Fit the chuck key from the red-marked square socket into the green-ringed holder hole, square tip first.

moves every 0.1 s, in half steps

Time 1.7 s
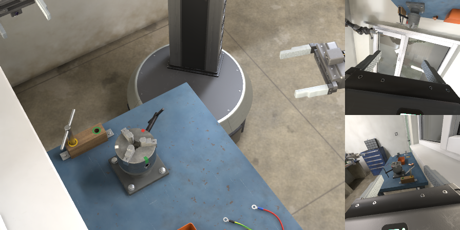C556 R401732473554507416416498446110e376750588 L562733435402507482518497402110e649714512

hold
L498500501
L496502500502500499497
L482506500505496497500
L464512501511492494492
L438522503517486489500
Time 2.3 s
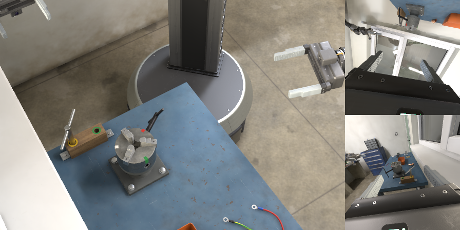C556 R401732473554507416416498446110e376750588 L557735435403511479521502402102e649715512

L414530504524482485495
L397536506527478483500
L387540507532476483495
L382542507532472483500
L378542509535472484494
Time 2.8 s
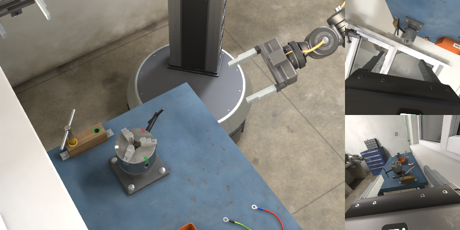C556 R401732473554507416416498446110e376750588 L534743436410528467539519410092e640726505

L378542509535470484500
L380542508536468486494
L383546505537464485500
L390550501540462486495
L402548494538460487500
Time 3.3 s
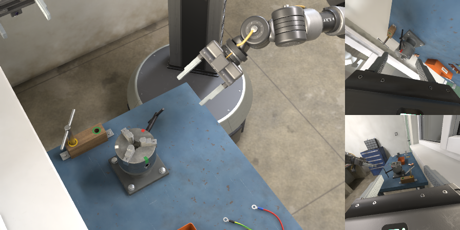C556 R401732473554507416416498446110e376750588 L502756438428553456567540438075e613739488

L417548492536462488497
L438538489528468490500
L461528491521476493500
L478518493513484495500
L491508496508490498500
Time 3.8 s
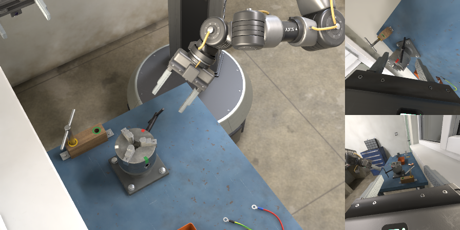C556 R401732473554507416416498446110e376750588 L490763436442566453581545463072e590740477

L497504499
hold
hold
L500500500500500500497
L499502498
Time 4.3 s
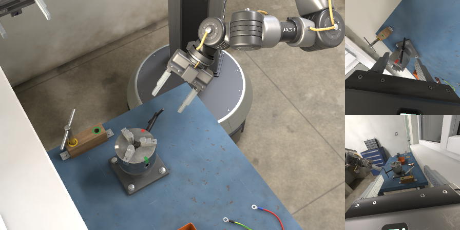C556 R401732473554507416416498446110e376750588 L490764436442567453582545464069e589740476

L495506496500500500488
L488516490
L480526483500500500487
L470534477
L466538473499500503490
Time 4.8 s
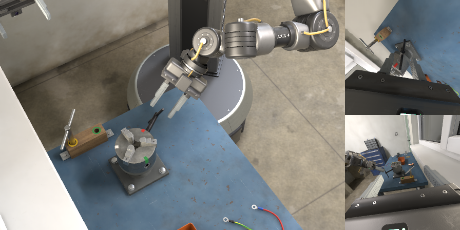C556 R401732473554507416416498446110e376750588 L485769432442567453582545464037e586742477

L468538474
L472534476500500500493
L479524482500500500500
L485516488
L492510493
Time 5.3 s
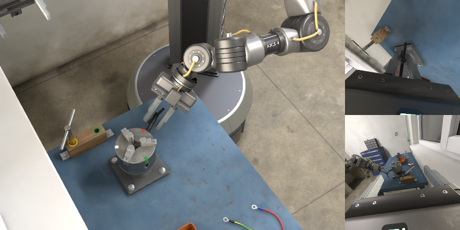C556 R401732473554507416416498446110e376750588 L479776427442567453581546464027e580745478

hold
hold
L500500500
L500500500500500500473
hold
hold
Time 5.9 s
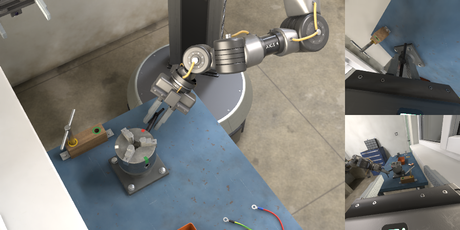C556 R401732473554507416416498446110e376750588 L479776427442567453581546464015e580745478

hold
hold
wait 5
L502500504502500499500
L504500507
L506498512504500498500
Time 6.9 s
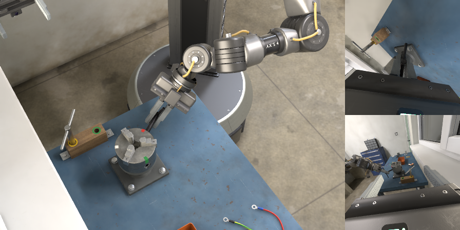C556 R401732473554507416416498446110e376750588 L479776428442567454581546464012e580745478

L508498516
L508498520505494502500
L508496523505488506500
L501490524514478513500
L496486522520468521500
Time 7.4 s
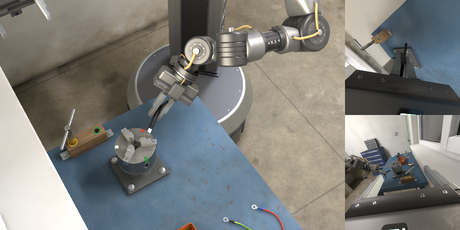C556 R401732473554507416416498446110e376750588 L481775433443567453582553477012e581747481

L487480518529456530500
L482478514534448534500e461538534
L475476508538444539500e446538535
L471478504538444539500e437534535
L462476497538444539500
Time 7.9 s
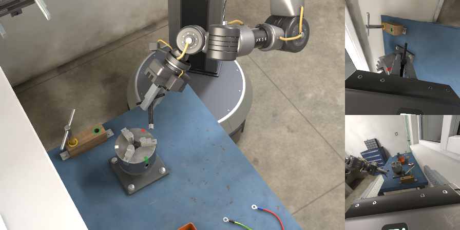C556 R401732473554507416416498446110e376750588 L475770435445566448560574530012e571756488

L458476493538444539500
L455478487536444540500
L451480485536442540500
L451482483535444541500
L448484482536444542500
